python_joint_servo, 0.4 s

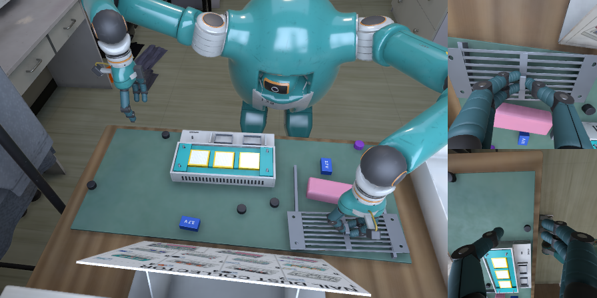R joints 115 124 -65 125 -64 98 30, 345 -410 940, 0 1 -100, -100 -2 0, 63, tips 0 -40 145, 12 39 147, -12 39 147. L joints 128 56 -90 79 -76 85 -36, 604 145 840, 0 0 -100, 6 -100 0, 5, tips 0 12 144, 12 -10 146, -12 -10 146. Torso joints 322. Base. Camera 966 -76 1519, -64 -10 -76, -11 99 -3
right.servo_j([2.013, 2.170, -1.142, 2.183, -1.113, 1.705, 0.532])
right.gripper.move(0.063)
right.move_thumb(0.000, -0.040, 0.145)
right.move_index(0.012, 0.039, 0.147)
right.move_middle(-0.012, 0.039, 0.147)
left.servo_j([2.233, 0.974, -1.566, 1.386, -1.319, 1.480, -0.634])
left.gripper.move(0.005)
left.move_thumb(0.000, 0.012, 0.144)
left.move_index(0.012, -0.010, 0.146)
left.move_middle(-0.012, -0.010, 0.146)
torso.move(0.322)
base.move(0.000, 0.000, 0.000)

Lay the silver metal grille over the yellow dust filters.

right.servo_j([1.988, 2.196, -1.173, 2.201, -1.138, 1.659, 0.506])
right.move_thumb(0.000, -0.041, 0.145)
left.servo_j([2.233, 0.975, -1.566, 1.387, -1.318, 1.480, -0.634])
left.gripper.move(0.000)
left.move_thumb(0.000, -0.016, 0.127)
left.move_index(0.012, 0.011, 0.134)
left.move_middle(-0.012, 0.012, 0.134)
